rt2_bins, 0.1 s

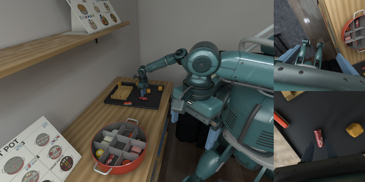R 110 -736 61, 0 0 -100, -86 -51 0, 33. L 413 -52 402, 0 0 -100, 0 -100 0, 110. Base. Camera 690 134 725, -44 -73 -52, -84 54 -6

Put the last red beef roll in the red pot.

0 128 128 119 128 128 128 178 128 128 128 128 128 128 0 128 128 128
